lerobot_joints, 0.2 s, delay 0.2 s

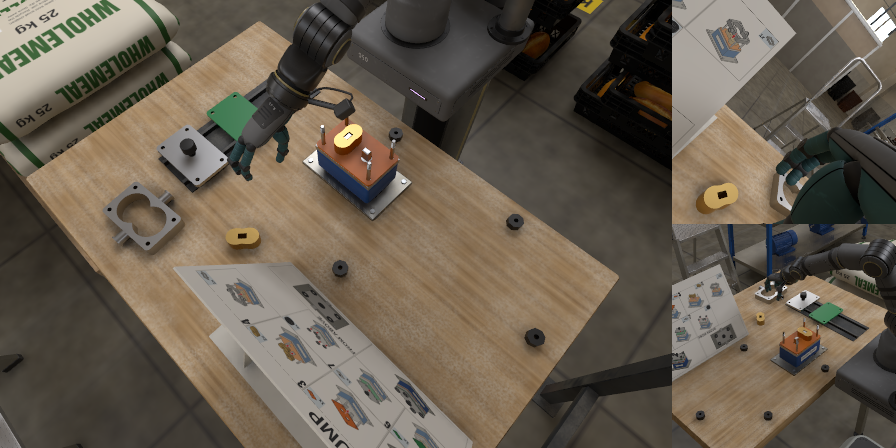R joints -62 24 -54 111 1 12 26, 556 87 1032, 16 -3 -99, 97 -15 16, 48, tips 13 9 104, 18 70 105, 3 70 105. Torso joints 590. Base. Camera 743 451 1603, -30 -32 -90, -70 71 -2
{"j1.pos": -62.0, "j2.pos": 23.9, "j3.pos": -54.4, "j4.pos": 110.7, "j5.pos": 0.8, "j6.pos": 11.7, "j7.pos": 26.0, "grip.pos": 60, "thumb_x.pos": 12.5, "thumb_y.pos": 9.1, "thumb_z.pos": 104.3, "index_x.pos": 17.9, "index_y.pos": 70.0, "index_z.pos": 105.3, "middle_x.pos": 3.3, "middle_y.pos": 70.1, "middle_z.pos": 105.4, "t1.pos": 589.9, "forward.pos": 0.0, "left.pos": 0.0, "turn_left.pos": 0.0}

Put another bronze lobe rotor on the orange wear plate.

{"j1.pos": -7.3, "j2.pos": 23.9, "j3.pos": -0.5, "j4.pos": 102.2, "j5.pos": 11.6, "j6.pos": 10.7, "j7.pos": -14.8, "grip.pos": 61, "thumb_x.pos": 12.6, "thumb_y.pos": 8.7, "thumb_z.pos": 104.4, "index_x.pos": 17.9, "index_y.pos": 69.4, "index_z.pos": 105.4, "middle_x.pos": 3.3, "middle_y.pos": 70.2, "middle_z.pos": 105.4, "t1.pos": 589.9, "forward.pos": -0.1, "left.pos": -0.1, "turn_left.pos": 0.0}
